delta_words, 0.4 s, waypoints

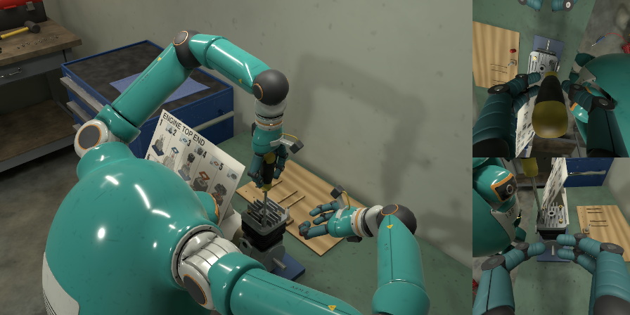R 172 730 729, -59 56 58, 71 1 70, 16, tips 0 -17 129, 12 16 130, -12 16 131. L 73 645 789, 1 100 1, -63 1 -78, 32, tips 0 25 145, 12 -24 147, -12 -24 147. Base. Camera 1017, 0 60 80, 100 0 0

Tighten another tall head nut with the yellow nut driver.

R right 0 open 1t500499500i500500500m500500500 L right 1 up 2 near 1 tipnear 1 ccw 52 tipright 1t500499500i500500500m500499500
